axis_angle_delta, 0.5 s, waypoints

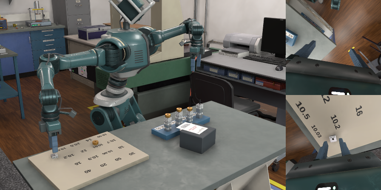R 63 -728 64, -1 -1 -100, 79 -62 -1, 36. L 381 169 210, 0 0 -100, 0 100 0, 110. Base. Camera 879 -1665 678, -39 86 -32, 91 41 -1

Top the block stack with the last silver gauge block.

right position: 0.0 0.1 -2.6; rotation: -0.82 0.53 -0.20 0.1
left position: 0.0 0.0 0.0
base: 0.0 0.0 0.0
